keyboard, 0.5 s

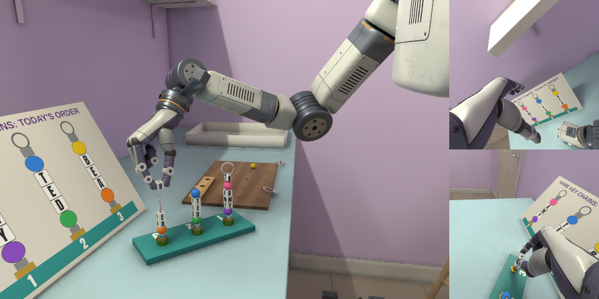R -128 221 605, 18 94 -30, -86 0 -52, 3, tips 15 33 124, 16 57 125, 6 45 63, -10 42 56, -22 41 51. L -215 -132 642, 0 100 0, 98 0 -21, 96, tips 15 12 123, 21 -106 124, 4 -106 125, -13 -107 122, -28 -104 102. Camera 364, 0 26 97, 100 2 0

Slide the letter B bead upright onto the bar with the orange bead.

R> a1 f19 w1 e1 x3
